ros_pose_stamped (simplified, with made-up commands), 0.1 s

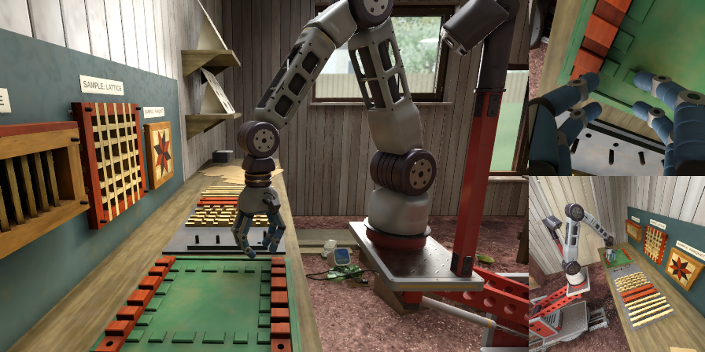R 675 159 926, -1 0 -100, 89 46 -1, 35, tips 18 -25 147, 18 26 147, -18 25 147, -18 -26 147. Camera 657 808 1245, 1 -97 -23, -100 -1 0
pose: {position: {x: 0.6753, y: 0.1595, z: 0.9255}, orientation: {x: -0.518, y: -0.855, z: 0.003, w: 0.002}}
gripper: {position: 0.0350}
thumb: {thumb_x: 0.0185, thumb_y: -0.0253, thumb_z: 0.1471}
index: {index_x: 0.0184, index_y: 0.0257, index_z: 0.1470}
middle: {middle_x: -0.0184, middle_y: 0.0254, middle_z: 0.1466}
ring: {ring_x: -0.0184, ring_y: -0.0257, ring_z: 0.1469}

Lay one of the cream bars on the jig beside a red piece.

pose: {position: {x: 0.6932, y: 0.1105, z: 0.9254}, orientation: {x: -0.437, y: -0.899, z: 0.003, w: -0.001}}
gripper: {position: 0.0351}
thumb: {thumb_x: 0.0185, thumb_y: -0.0258, thumb_z: 0.1471}
index: {index_x: 0.0184, index_y: 0.0255, index_z: 0.1470}
middle: {middle_x: -0.0184, middle_y: 0.0256, middle_z: 0.1466}
ring: {ring_x: -0.0184, ring_y: -0.0262, ring_z: 0.1468}
